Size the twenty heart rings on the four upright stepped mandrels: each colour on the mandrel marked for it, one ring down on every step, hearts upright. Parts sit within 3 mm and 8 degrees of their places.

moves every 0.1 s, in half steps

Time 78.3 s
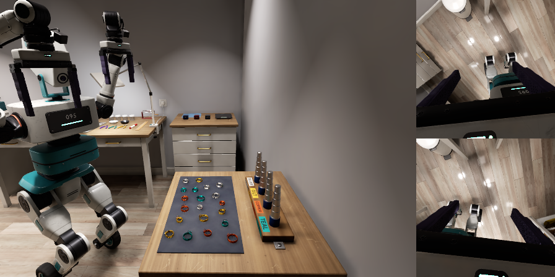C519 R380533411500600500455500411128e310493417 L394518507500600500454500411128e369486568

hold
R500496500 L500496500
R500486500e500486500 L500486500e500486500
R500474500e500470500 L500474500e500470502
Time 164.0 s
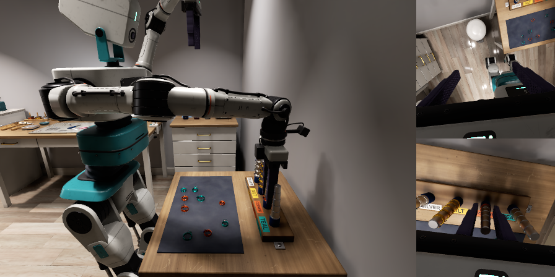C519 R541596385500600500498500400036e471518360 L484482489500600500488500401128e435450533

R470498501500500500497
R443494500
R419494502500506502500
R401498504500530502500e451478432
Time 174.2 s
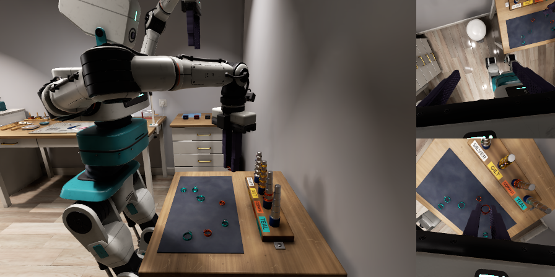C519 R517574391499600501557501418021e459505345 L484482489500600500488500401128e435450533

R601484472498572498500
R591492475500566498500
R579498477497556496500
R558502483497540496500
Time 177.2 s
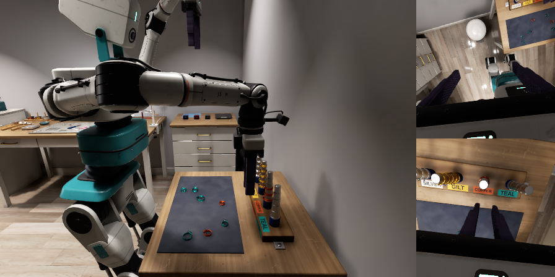C519 R524587381501600499494500400029e459510343 L484482489500600499488499401128e435451533

R410532443500516502500
R416538440500518502500e429510436
R420542441500518502500e431512445
R430540448500516502500e435514455
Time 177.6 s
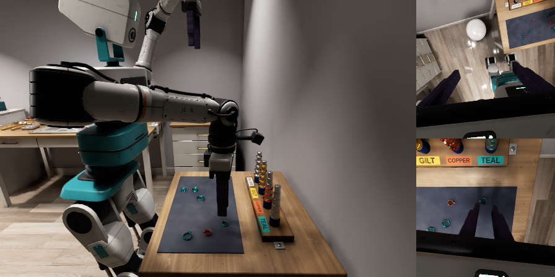C519 R505596368501600499481500402029e443513328 L484482489500600499488499401128e435450533

R448530463500510502500
R467520477500506502500
R484510491
R495504497
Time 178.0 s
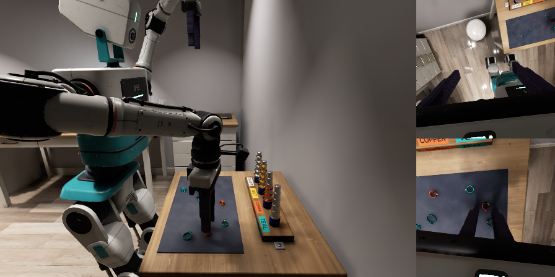C519 R497600362500600500476500403029e435515323 L484482489500600500488500401128e435451533

hold
hold
R500516500
R500532500
R500532500
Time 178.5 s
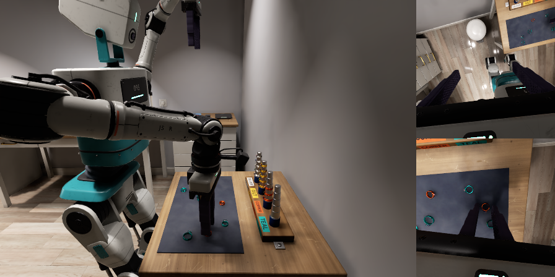C519 R496604362500600500476500403029e436516324 L484482489500600500488500401128e435451533

R500524500500500500471
R500512500
hold
hold
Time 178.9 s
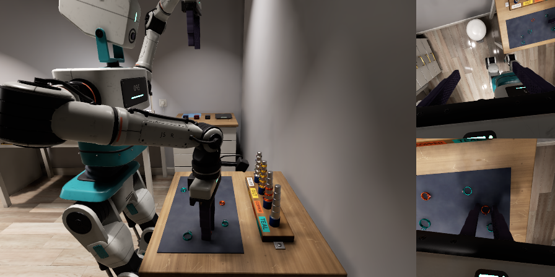C519 R497607362500600500476500403020e436517324 L484482489500600500488500401128e435451533

hold
hold
R500496500
R500482500
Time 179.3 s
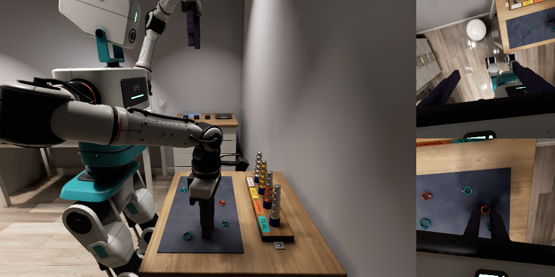C519 R496606362500600500476500403020e436517324 L484482489500600500488500401128e435451533

R502462502
R513434506500494500500
R527414513500490500500e514466512
R547410524500488502500e537462526
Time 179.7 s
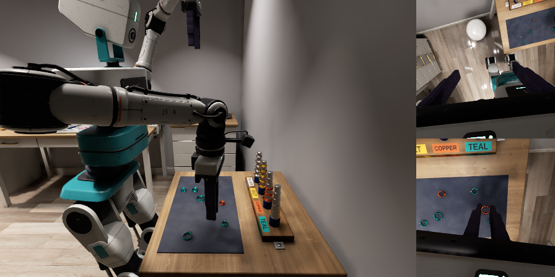C519 R501591364500600500481500402020e437513325 L484482489500600500488500401128e435451533

R561418532500488502500e552464537
R574430537500488500500
R582438540500486498500
R587450543500486498500
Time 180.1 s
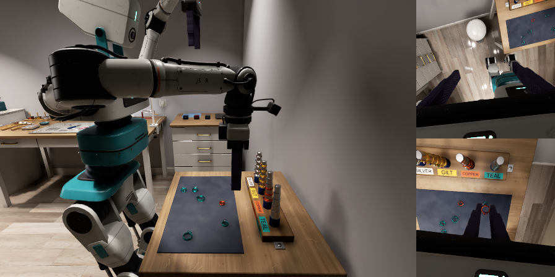C519 R518575373500600500491500400020e450506335 L484482489500600500488500401128e435450533

R591462544500488498500
R594476546498488498500
R589488545498488498500e567498598
R569498534500492498500
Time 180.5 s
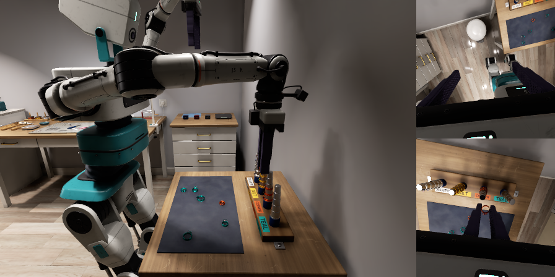C519 R537571383499600500500500400020e466505355 L484482489500600500488500401128e435450533

R546504520500496498500
R524504508
hold
R500502498500500498500
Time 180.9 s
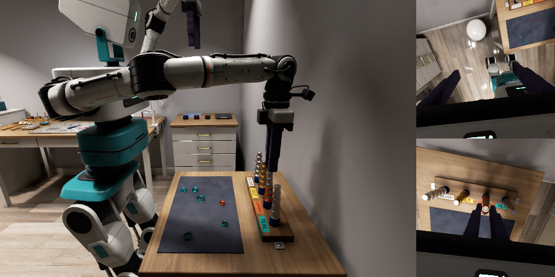C519 R541571385500600500501500400020e470506363 L484482489500600500488500401128e435450533

hold
hold
R502506500
R502516500
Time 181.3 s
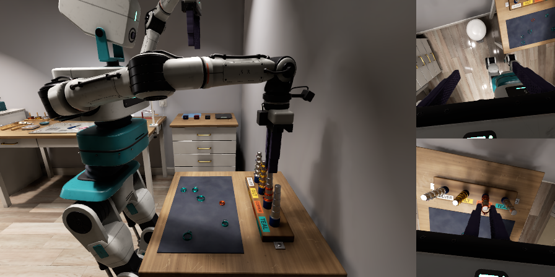C519 R541572384500600500501500400020e470507362 L484482489500600500488500401128e435450533

R500528500
R500536500
R500534500
R500528500
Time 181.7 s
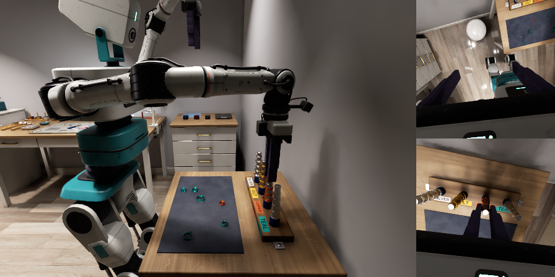C519 R541580385500600500501500400020e470510362 L484482489500600500488500401128e435450533

R500520500
R500514500500500500510
R500508500
hold
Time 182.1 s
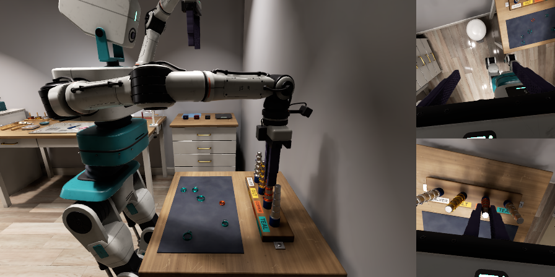C519 R542582385500600500501500400027e470512361 L484482489500600500488500401128e435450533

hold
hold
hold
R490498500
R473498499
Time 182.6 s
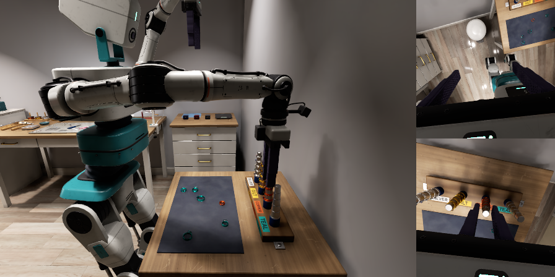C519 R540582385500600500501500400030e470511360 L484482489500600500488499401128e435450533

R449498501e468480449
R428502505500492500500
R425512510500460500500
R434524516500424502500
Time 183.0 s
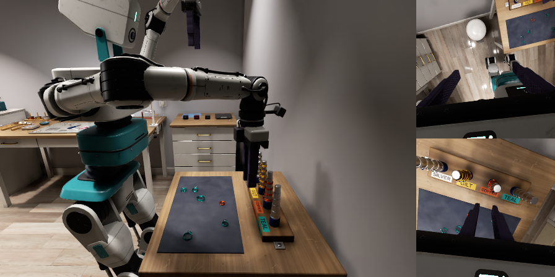C519 R527583386501600499515499401030e462509348 L484482489500600499488499401128e435451533

R443536523500406502500e483514473
R452540525500402502500e489514482
R454544527500400502500e494516489
R458546526500402502500
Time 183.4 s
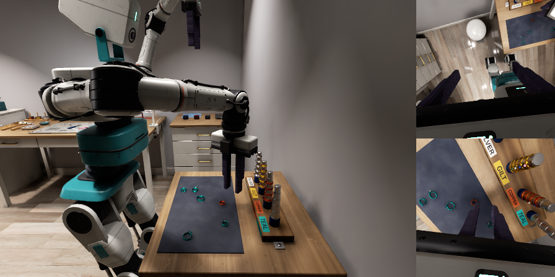C519 R516592391500600500578500437030e459512343 L484482489500600499488499401128e435450533

R463542521500410500500
R469536518500424500500
R476526513500446502500
R485516507500468502500
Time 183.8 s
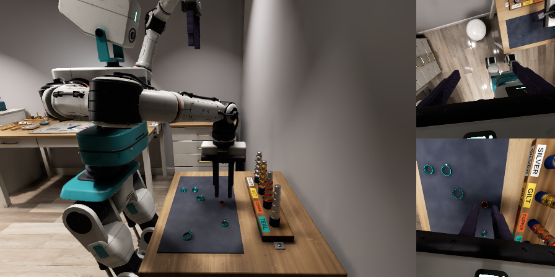C519 R508600395500600500600500492030e459516342 L484482489500600500488500401128e435451533

R494506503500486500500
R498502500500496500500
hold
hold
R500516500
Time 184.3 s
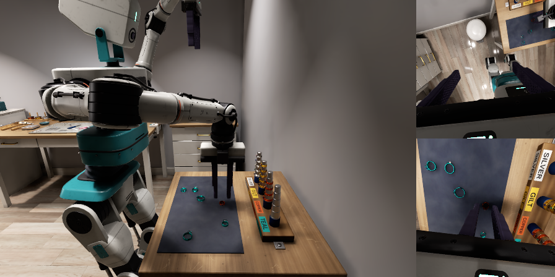C519 R508600395500600500600500497030e458517342 L484482489500600500488500401128e435451533

R500532500e505508505
R500532500
R500522500502500498470
R500514500
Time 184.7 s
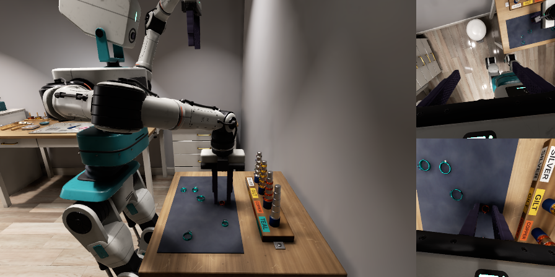C519 R508606395500600500600500496030e459519342 L484482489500600500488500401128e435451533

R500504500500500500500
R500500500
R500498500
R500488500
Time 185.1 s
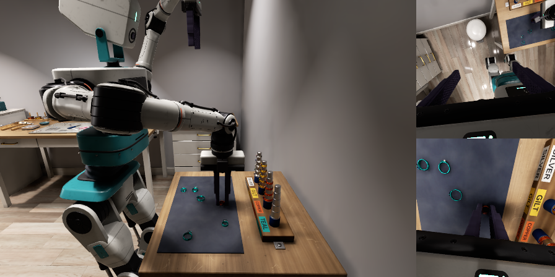C519 R508607395500600500600500496017e459519342 L484482489500600500488500401128e435451533

R500474500500504500500
R504450499500526500500
R509428496500550500500
R521414492500568502500e501458508
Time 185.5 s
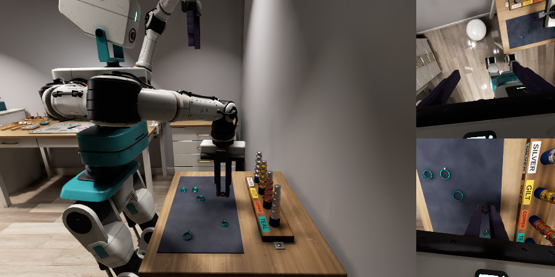C519 R509597395501600500597500477017e458515341 L484482489500600500488500401128e435451533

R535408490500580502500e504456513
R550412485500584500500e510462521
R564422480498586500500e516464532
R577434476500586500500e526472544
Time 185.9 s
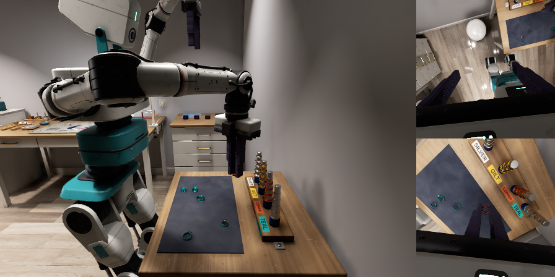C519 R517579392500600500570500429017e460506346 L484482489500600500488500401128e435450533

R584450472500584500500e532484551
R584474472500576500500e535496557
R577492476498564498500
R556504482497546496500
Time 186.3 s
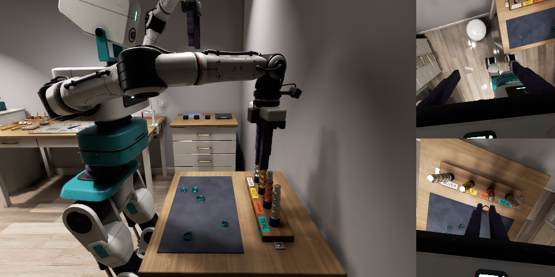C519 R537570386499600501511501401017e468505359 L484482489500600500488500401128e435450533

R532510488498528498500
R515508493500512498500
hold
R500500500
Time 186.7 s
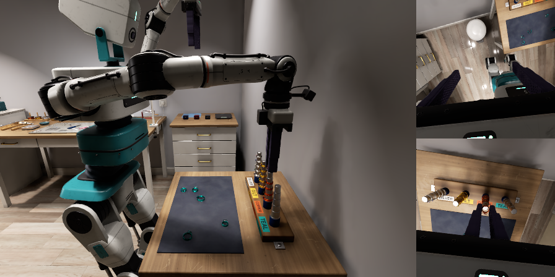C519 R541571384500600500498500400017e470506362 L484482489500600500488500401128e435450533

hold
R500502500
R500508500
R500514500
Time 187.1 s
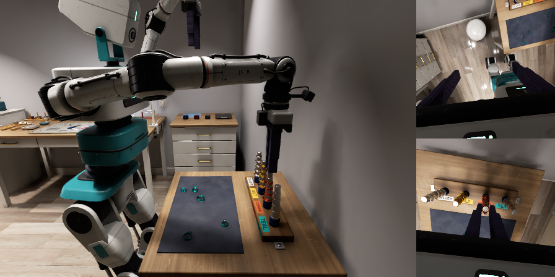C519 R541572385500600500498500400017e470506362 L484482489500600500488500401128e435450533

R500520500
R500524500
R500522500
R500516500500500500511
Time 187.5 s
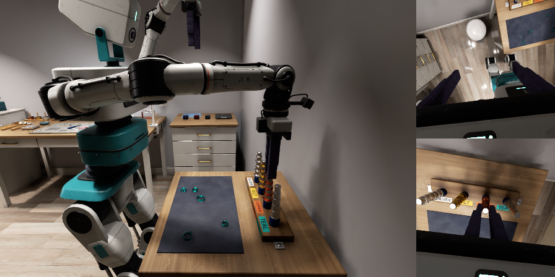C519 R541577385500600500498500400017e470509361 L484482489500600500488500401128e435450533

R500508500
hold
hold
hold
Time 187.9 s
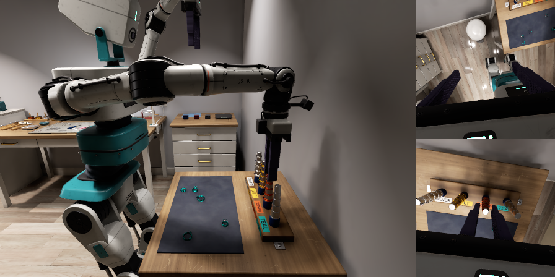C519 R541578385500600500498500400028e470509361 L484482489500600500488500401128e435450533

hold
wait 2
R490500500500500500508
R474498501
R450498503e471480452
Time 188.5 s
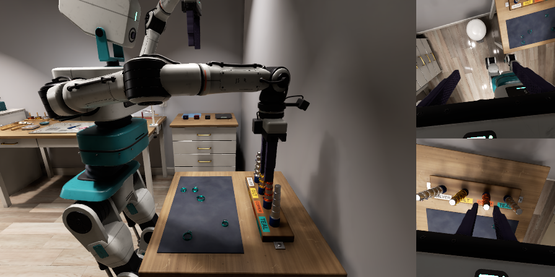C519 R537577385500600500498500400036e468509358 L484482489500600499488499401128e435450533

R426502507500502500500
R412516518500508500500
R405530527500514502500
R405542536500518502500
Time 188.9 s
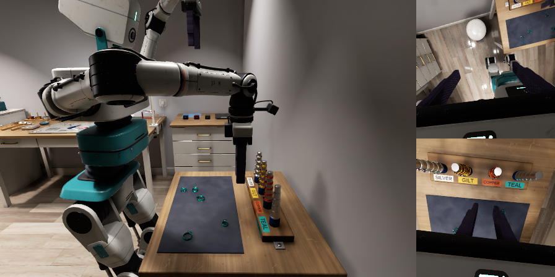C519 R518582389501600500491500400036e459506345 L484482489500600499488499401128e435450533

R409550539500518502500e479504473
R412554540500518502500
R416556540502518502500
R425554534502516502500
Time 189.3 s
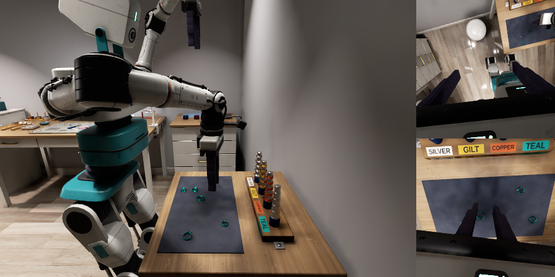C519 R501592397501600500479500402036e455508340 L484482489500600499488499401128e435450533

R438546529500514502500
R457532520500510502500
R474520513500506502500
R487510504
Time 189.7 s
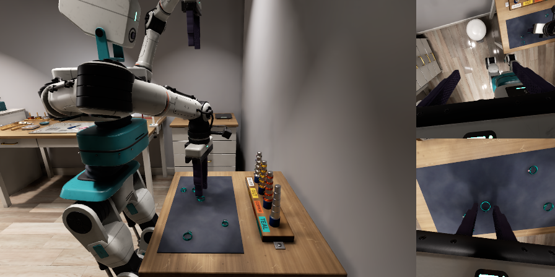C519 R491600402500600500471500404036e456511339 L484482489500600500488500401128e435450533

hold
hold
hold
R502516500500498500500e502500502
R502532500
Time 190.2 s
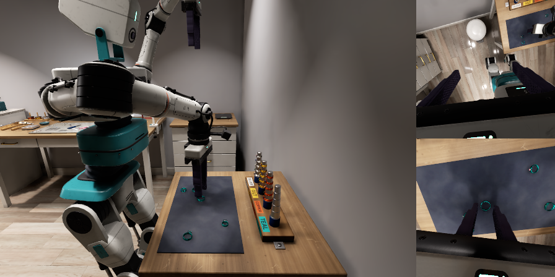C519 R490602402500600500471500404036e456511340 L484482489500600500488500401128e435450533

R500532500500498500500
R500524500500498500464
R500512500
hold
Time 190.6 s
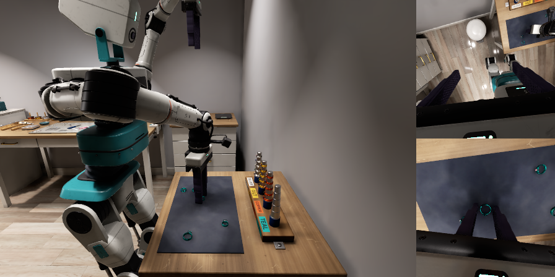C519 R491607402500600500472500404036e457514340 L484482489500600500488500401128e435450533

hold
hold
hold
R500498500
R500484500
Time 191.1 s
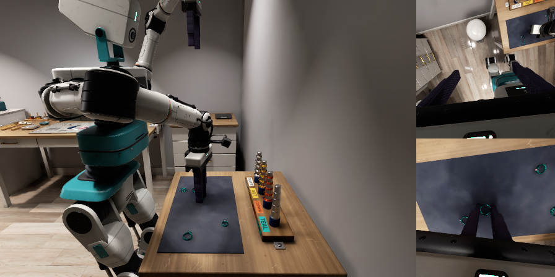C519 R490607402500600500472500404025e457514340 L484482489500600500488500401128e435450533

R504466499
R515442491500496500500
R529422479500492500500
R547418467500490500500e484466493
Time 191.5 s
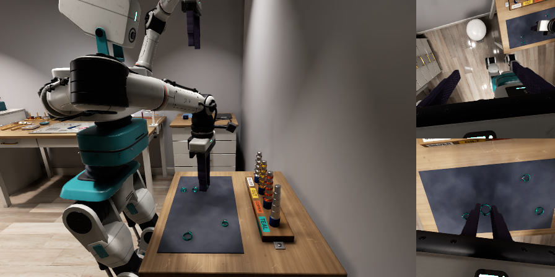C519 R495593399500600500476500403025e454509338 L484482489500600500488500401128e435450533

R561426456500488502500e492472499
R570436451500488502500e499480504
R576444446500490500500e503488508
R581452443498490498500e511490514
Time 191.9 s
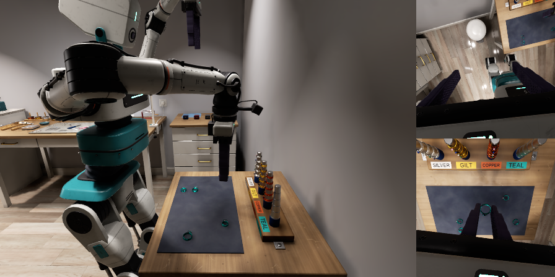C519 R511579387499600501485501401025e453504339 L484482489500600500488500401128e435450533

R583460440498488498500e518494521
R585468440498488498500e526496530
R586476438498490498500
R587484440498490498500
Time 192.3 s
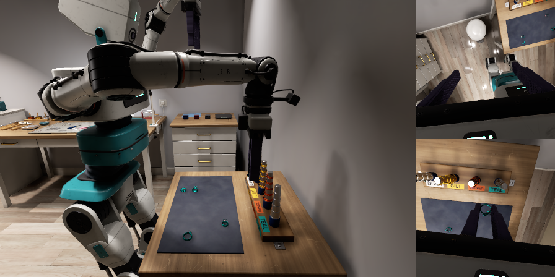C519 R530572374499600501493501400025e459504345 L484482489500600500488500401128e435450533

R581492445497490496500
R560500459497492496500
R538502473
R518502487498498498500
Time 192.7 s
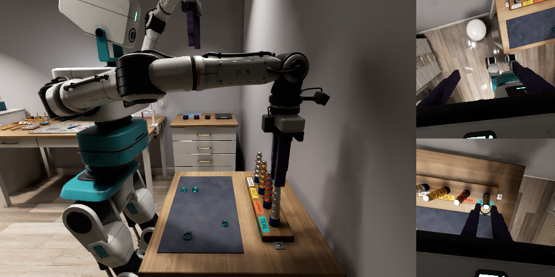C519 R541571366500600500498500400025e466507355 L484482489500600500488500401128e435450533

R505502495
hold
hold
R500518500
R500536500
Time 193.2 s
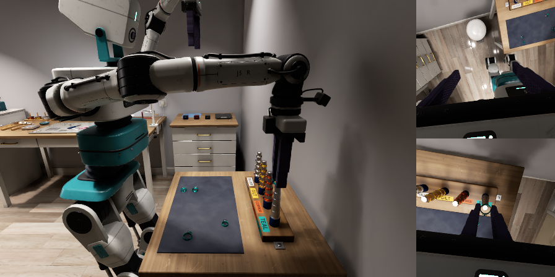C519 R541573366500600500498500400025e467508355 L484482489500600500488500401128e435450533

R500554500
R502564500e501524496
R500566500e501524496
R500560502e502526498
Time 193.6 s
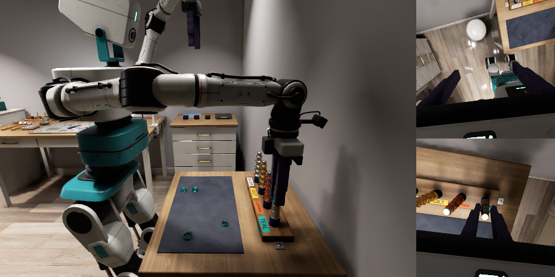C519 R541584366500600500498500400025e467513355 L484482489500600500488500401128e435450533

R500548500e502524498
R500536500e498514498
R500524500
R500518500500500500511
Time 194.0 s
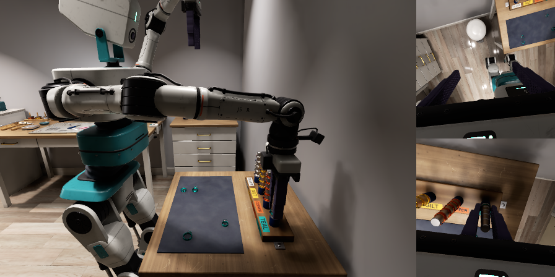C519 R541594366500600500498500400025e468517355 L484482489500600500488500401128e435451533

hold
hold
R500500500
hold
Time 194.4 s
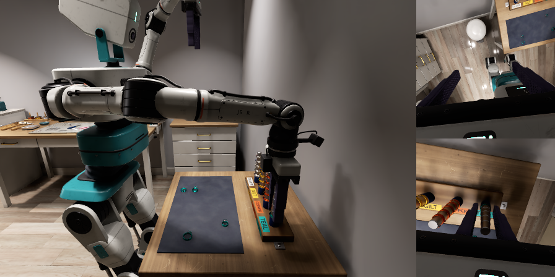C519 R541596366500600500498500400037e468518355 L484482489500600500488500401128e435451533

hold
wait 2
R486498501
R469496499500500500497
R445496498500504500500
